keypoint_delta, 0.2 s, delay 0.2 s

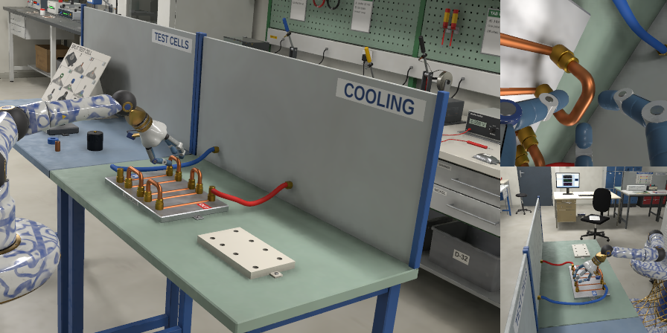R -190 588 1971, 57 71 42, 60 -70 37, 34, tips 0 -25 146, 21 13 146, -22 13 147. Base. Camera 679, 2 29 96, 100 -8 0

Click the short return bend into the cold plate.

R472463480497503499503496503t500500500i500500500m500501500
